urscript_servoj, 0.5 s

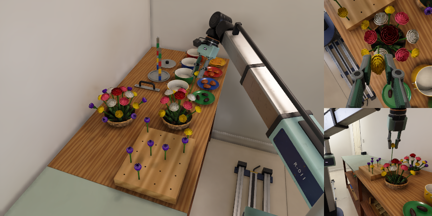R joints -32 101 187 187 28 -114 69, 649 484 225, -43 24 -87, 48 88 0, 22. Torso joints 653. Camera -258 335 773, 73 25 -64, 33 -94 1
servoj([-0.5540, 1.7671, 0.187, 0.187, 0.4823, -1.9870, 1.2053])
rq_move(197)
set_torso([0.653])

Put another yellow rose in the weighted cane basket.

servoj([-0.4742, 1.6270, 0.219, 0.219, 0.6363, -1.9599, 1.3553])
rq_move(200)
